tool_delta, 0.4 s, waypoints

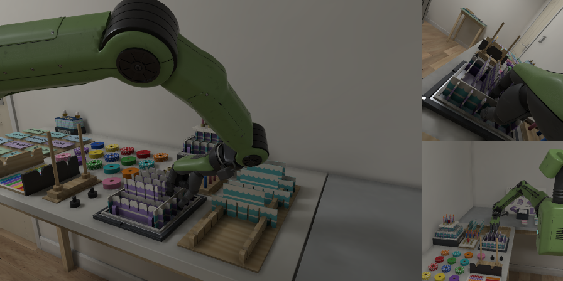R -72 328 609, -28 95 15, -83 -32 46, 2, tips 22 38 125, 21 69 128, 6 40 64, -10 38 59. Base. Camera 367, 0 29 96, 100 0 0

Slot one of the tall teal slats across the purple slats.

R500500500500500501498t498505498i500503498m500500500r500500500 B500500500
